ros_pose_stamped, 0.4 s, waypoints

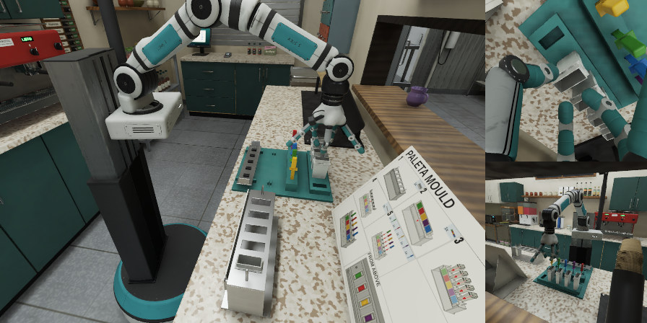R 701 -181 174, 0 0 -100, 24 97 0, 36, tips 0 -26 146, 113 -37 129, 16 21 147, -15 21 147, -113 -36 130. Base. Camera 403 -874 561, 3 84 -54, 100 -4 0
pose: {position: {x: 0.7012, y: -0.1807, z: 0.1745}, orientation: {x: -0.120, y: -0.993, z: 0.002, w: 0.001}}
gripper: {position: 0.0360}
thumb: {thumb_x: 0.0000, thumb_y: -0.0260, thumb_z: 0.1465}
index: {index_x: 0.1130, index_y: -0.0368, index_z: 0.1290}
middle: {middle_x: 0.0156, middle_y: 0.0210, middle_z: 0.1469}
ring: {ring_x: -0.0154, ring_y: 0.0207, ring_z: 0.1466}
little: {little_x: -0.1126, little_y: -0.0363, little_z: 0.1295}
base: {forward: 0.0000, left: 0.0000, turn_left: 0.000}

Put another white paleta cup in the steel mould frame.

pose: {position: {x: 0.7178, y: -0.1564, z: 0.1557}, orientation: {x: -0.120, y: -0.993, z: -0.001, w: 0.000}}
thumb: {thumb_x: 0.0000, thumb_y: -0.0258, thumb_z: 0.1464}
index: {index_x: 0.1125, index_y: -0.0364, index_z: 0.1292}
middle: {middle_x: 0.0155, middle_y: 0.0217, middle_z: 0.1469}
ring: {ring_x: -0.0156, ring_y: 0.0207, ring_z: 0.1466}
little: {little_x: -0.1126, little_y: -0.0362, little_z: 0.1297}
base: {forward: -0.0001, left: 0.0001, turn_left: 0.000}
